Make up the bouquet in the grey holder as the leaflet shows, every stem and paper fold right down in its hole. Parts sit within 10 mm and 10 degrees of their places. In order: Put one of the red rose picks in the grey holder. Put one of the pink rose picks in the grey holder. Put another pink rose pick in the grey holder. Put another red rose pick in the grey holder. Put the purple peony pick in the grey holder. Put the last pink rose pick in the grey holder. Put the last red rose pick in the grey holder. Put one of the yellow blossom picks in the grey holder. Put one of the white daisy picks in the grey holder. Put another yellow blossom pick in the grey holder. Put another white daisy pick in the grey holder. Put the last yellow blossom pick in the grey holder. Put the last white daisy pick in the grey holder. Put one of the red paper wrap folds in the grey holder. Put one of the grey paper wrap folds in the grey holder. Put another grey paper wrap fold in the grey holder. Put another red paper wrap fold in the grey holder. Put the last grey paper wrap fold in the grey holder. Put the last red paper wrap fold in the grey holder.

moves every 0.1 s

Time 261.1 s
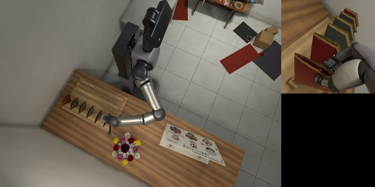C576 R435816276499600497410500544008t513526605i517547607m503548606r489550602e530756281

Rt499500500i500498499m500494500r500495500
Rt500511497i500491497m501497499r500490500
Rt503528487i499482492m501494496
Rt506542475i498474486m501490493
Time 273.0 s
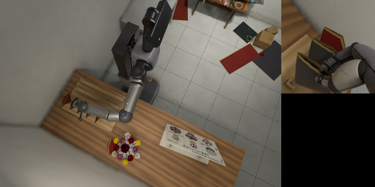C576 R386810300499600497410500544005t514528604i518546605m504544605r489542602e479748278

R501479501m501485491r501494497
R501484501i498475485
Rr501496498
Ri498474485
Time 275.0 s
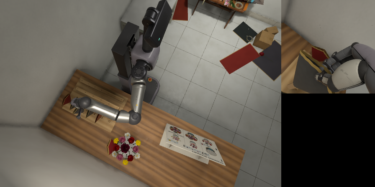C576 R397774293490597477412502548003t515529604i518547605m503543605r490540602e492746275

R550500465478506504500t500539475
R553507464478507500500
R557511465480507495500
R560514467485507489500
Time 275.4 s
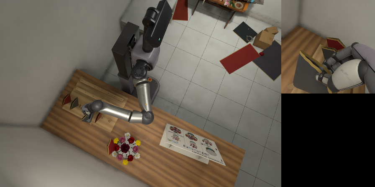C576 R414776281487589456416514553004t514529604i518547605m503543605r490541602e511745275

R562515469490507484500e547494512
R564516472495508480500e541496513
R564515473500508478500e536498513
R562514474503507478500t500539475m502484490e533497513
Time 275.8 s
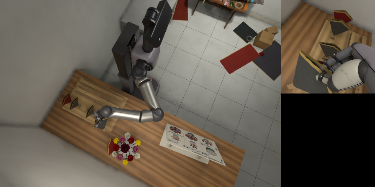C576 R434781271502587451426534558004t514529604i518547605m503543605r490541602e525743279

R559513473504506481500e528498513
R554512474504505484500e524499512
R547512475503504487500
R538513479503503490500
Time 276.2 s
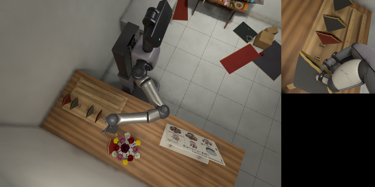C576 R451785263514588455436543564004t514529604i518547605m503543605r490541602e534743283

R529515482502503493500
R519515487502502495500
R511513490
R506509495t499539475m502483489
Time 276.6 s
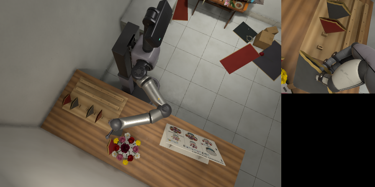C576 R457790258518588456440545566004t514529604i518547605m503543605r490541602e537743285

hold
R501501500
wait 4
R500499501
hold
hold
R501503501
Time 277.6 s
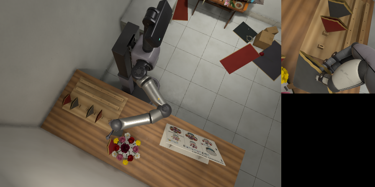C576 R458791258518588456440545566004t514529604i518547605m503543605r490541602e537743285

R502506501
R503508500
R503508499
R503509498t498539476m501483488
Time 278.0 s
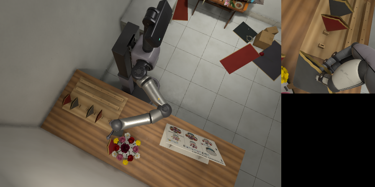C576 R458793258518588456440545566004t514529604i518547605m503543605r490541602e537744285

R503509496
R503509496e501507500
R504509495
R504511494
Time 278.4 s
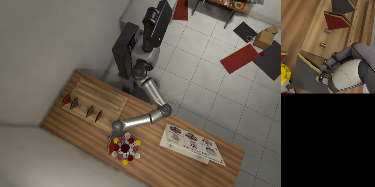C576 R459796256518588456440545566004t513528604i518546605m504544605r490542602e538745285

R505513493
R505515493
R506514493
R505512494
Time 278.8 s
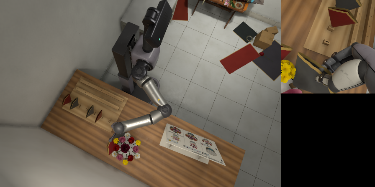C576 R460800254518588456440545566004t512528604i518546605m504544605r489542602e538747286

R504508496
R502505498
hold
hold
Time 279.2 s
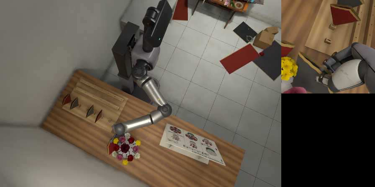C576 R461802253518588456440545566004t513528604i518546605m504543605r490541602e538748286

hold
hold
hold
R501499501t498523491i499486494m500491495r500498499
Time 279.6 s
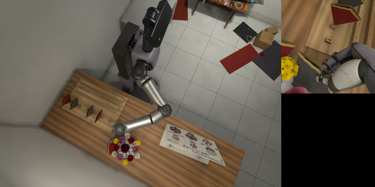C576 R461803252518588456440545566004t513528604i518546605m504543605r490541602e538748286

Rt499500500i500499500m500499500r500500501
R500498502t500499500i500501500m500502500r500502500
R500497502t499498500i499503500m501503500r500503500
R499493504t499497499i500504499m500504499r500504499
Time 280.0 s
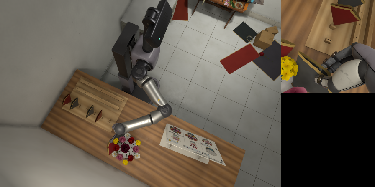C576 R461803252518588456440545566009t513525605i518548606m504546605r489543602e538748286

R498488507t499494499i500508499m501510499r500513500
R496479511t500489500i500513500m500515500r500516500e500497500
R494473514t500493500r500513500
R488471516r500509500
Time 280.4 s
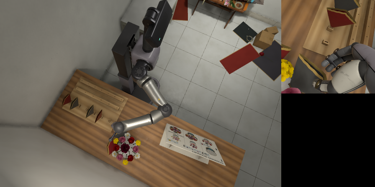C576 R460797255518588456440545566030t513517604i518559605m504559605r489557602e538746286

R480474516502499500500i500502500
R468480519504497501500r500503500
R458486523507495501500
R450491531510493501500e460500481
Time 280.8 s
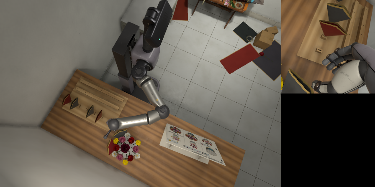C576 R452791261519590460438543566033t513516604i518561605m504561605r489562602e532743283

R446493539513491502500e454504481
R445495543515488504500
R444497544516486507500
R444501542515484510500
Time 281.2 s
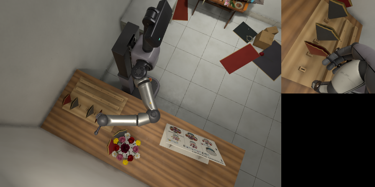C576 R434789273519595476429530563033t513516604i518561605m504561605r489562602e519744277

R443506539514483512500
R442511536511484514500
R442518534509485514500e464511495
R447526530506487513500
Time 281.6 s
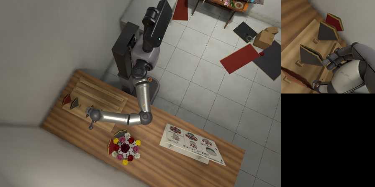C576 R416792285510599492416513552033t513516604i518561605m504561605r489562602e507746275

R455534526504490511500
R469541518503493509500
R482544510
R492542503501498504500
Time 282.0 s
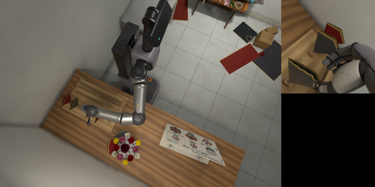C576 R403804292500600497410502545033t513516604i518561605m504561605r489562602e498749274

R498537500
R500529500
R501522500
R501514500
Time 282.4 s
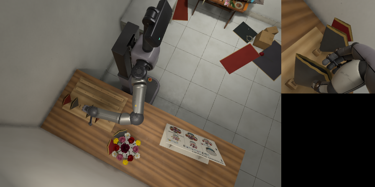C576 R402815292499600497410500544033t513516604i518561605m504561605r489562602e495749275

hold
hold
hold
hold
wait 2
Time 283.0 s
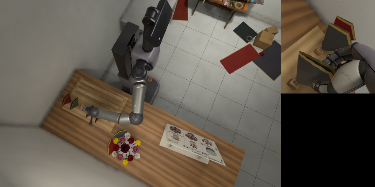C576 R402817292499600497410500544033t513516604i518561605m504561605r489562602e495750275

R502499501
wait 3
R501497501t500504500i500496500m500496500r500496500
R501495501i500495500r500495500
Rt500504500i500495500m500496500r500495500
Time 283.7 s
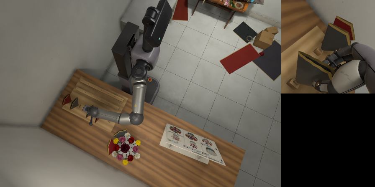C576 R402816292499600497410500544026t513519604i518558605m504558605r489559602e495750275

Rt500503500i500495500m500495500r500495500
R501498500t500503500i500495500r500495500
Rt500503500i500495500m500495500r500495500
Rt500503500i500495500m500495500r500495500
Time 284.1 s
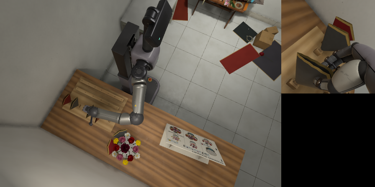C576 R402816292499600497410500544018t513523604i518552605m504553605r489553602e495749275

Rt500503500i500495500m500495500r500495500
Rt500503500i500495500m500495500r500495500
Rt500504500i500494500m500495500r500495500
Ri500494500m500495500r500495500
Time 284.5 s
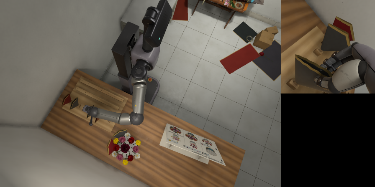C576 R402816292499600497410500544009t513526604i518547606m504547605r489547602e496749275

R501498501t500502500m500495500r500495500
R501495501t500499500i500499499m500495500r500496500
R501490501t501518494i499489495m500496498r500495500
R501483501t504534484i498481490m500493495
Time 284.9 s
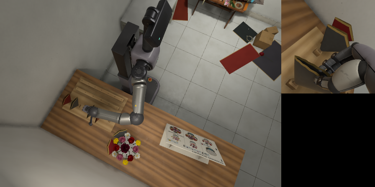C576 R402814292499600497410500544006t513525604i518544605m504544606r489543603e496749274

R502477501t507544472i497475485m501489492r502493496
R502474501t506542473r502491496
R501475500t506542473i497473485m502488493
R501479501i497472484m503489494r501494497
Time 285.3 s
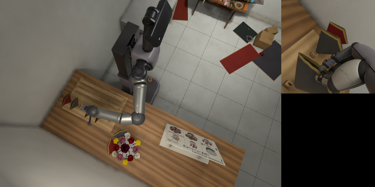C576 R402807292499600497410500544003t516529604i518546606m502543604r490539602e498749274

R501484501
R501490501t502539474i497469481r501496498
hold
hold
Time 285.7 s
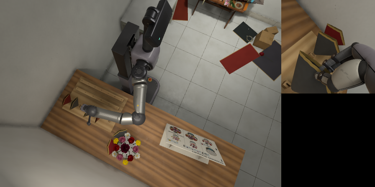C576 R402804292499600497410500544003t517529603i518547606m505543605r490539602e498748274

hold
hold
R501488500500497500500
R502477499501494500500t500539475i497468481
R505464498503490500500
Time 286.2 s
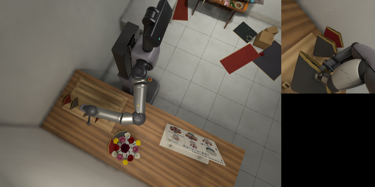C576 R402800291499600497409500541003t517529603i518547606m505543605r490539602e499748274

R510455496505485500500
R516450493507481500500
R522449490507478500500
R527454488508477500500
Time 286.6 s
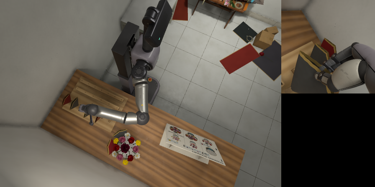C576 R407785289499600504402498521003t517529603i518547607m505543605r490539602e504746275

R530460486509476500500t499539475e528499503
R532467485509476499500
R532473485509476499500
R532478485509476499500
